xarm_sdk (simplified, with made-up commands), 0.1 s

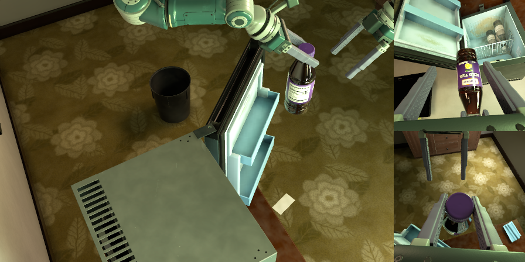R 318 -29 721, 24 70 -67, 95 -33 0, 40. L 316 80 650, -13 -63 -77, 98 -20 0, 80. Camera 975 -575 1507, -58 22 -79, 42 91 -6
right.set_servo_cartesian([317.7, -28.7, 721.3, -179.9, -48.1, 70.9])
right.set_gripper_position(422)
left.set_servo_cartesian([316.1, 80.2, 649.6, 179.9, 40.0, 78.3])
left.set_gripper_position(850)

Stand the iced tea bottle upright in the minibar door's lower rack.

right.set_servo_cartesian([305.7, 2.9, 723.3, -179.9, -48.1, 77.9])
right.set_gripper_position(320)
left.set_servo_cartesian([316.3, 80.2, 649.8, 179.8, 40.0, 78.3])
